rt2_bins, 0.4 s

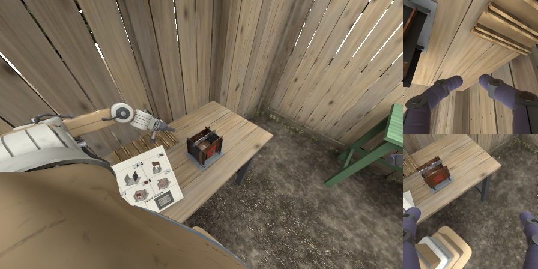R 362 -168 554, 49 47 -73, 62 -78 -8, 126, tips 0 -74 146, 0 74 147. L 414 520 184, 60 15 -78, -29 96 -3, 20, tips 0 19 146, 0 -18 146. Base. Head 36 46. Camera 80 49 712, 56 41 -72, 59 -81 0

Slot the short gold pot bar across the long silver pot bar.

0 128 128 128 128 128 128 0 128 128 128 128 128 128 73 174 120 129 138 183 214 128 128 128 128 128 128 128 128 128 128 128
